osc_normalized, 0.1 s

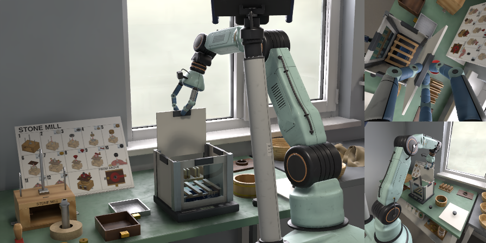R 528 90 331, 5 40 -92, 99 -13 0, 14, tips 0 -15 146, 13 8 146, -12 8 146. Base. Camera -1037 1006 665, 85 -49 -20, -51 -86 -2

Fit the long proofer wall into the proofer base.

[0.000, 0.004, -0.106, 0.000, 0.000, 0.000, 1.00, 0.000, 0.000, 0.000, 0.000, 0.000, 0.000, 0.000, 0.000, 0.000, 0.000, 0.000, 0.000]
